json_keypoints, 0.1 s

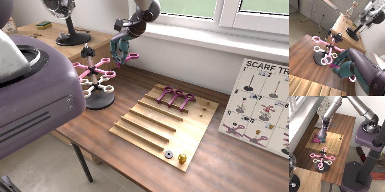R 436 209 247, -8 5 -100, -10 99 6, 7, tips 15 35 124, 24 57 126, 6 58 125, -10 43 56, -22 41 51. Base. Camera 51 -325 563, 55 57 -61, 70 -71 -3
{"arm": {"points": [445.7, 202.5, 366.7, 437.1, 195.0, 246.5, 434.5, 222.1, 248.0], "thumb": [14.7, 35.2, 124.0], "index": [24.1, 56.7, 125.5], "middle": [6.4, 58.2, 125.1], "ring": [-10.0, 43.1, 55.7], "little": [-21.8, 41.3, 50.9]}, "base": [0.0, 0.0, 0.000]}

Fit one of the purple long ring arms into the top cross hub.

{"arm": {"points": [438.3, 273.4, 415.1, 431.5, 268.1, 295.0, 428.2, 287.8, 296.0], "thumb": [16.1, 48.6, 119.3], "index": [22.1, 49.5, 123.1], "middle": [6.0, 52.3, 122.6], "ring": [-10.2, 43.4, 55.6], "little": [-21.4, 41.3, 50.8]}, "base": [-0.1, 0.1, 0.000]}
